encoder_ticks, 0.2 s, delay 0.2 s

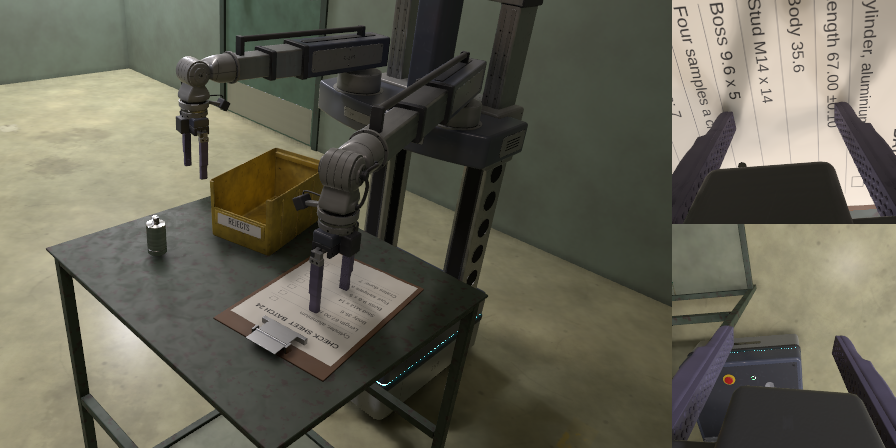R joints 3 79 79 0 -90 7, 608 -202 17, 0 0 -100, -17 -98 0, 80. L joints 18 152 170 0 -90 80, 739 390 16, 0 0 -100, 99 14 0, 80. Torso joints 545. Camera 1398 955 623, -67 -57 -47, -68 72 9
2085,79,79,2047,1027,2125,80,2250,152,170,2048,1024,2961,80,545

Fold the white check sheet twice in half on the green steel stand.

2085,79,79,2047,1026,2125,80,2251,150,168,2048,1024,2960,80,545
